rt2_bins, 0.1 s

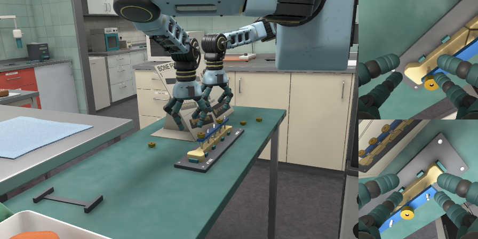R 374 -155 959, 0 0 -100, -68 -73 0, 37, tips 19 -26 111, 19 26 111, -19 29 131, -19 -29 131. L 381 46 956, -1 0 -100, -69 -72 0, 36, tips 19 26 110, 19 -26 110, -19 -29 131, -19 29 131. Base. Camera -36 846 1239, 47 -84 -29, -88 -48 -5

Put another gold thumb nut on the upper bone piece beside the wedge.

0 128 115 124 128 127 160 171 128 128 128 128 128 128 128 128 128 128 128 128 144 128 123 128 128 164 173 128 128 128 128 128 128 128 128 128 128 128 128 128 128 128
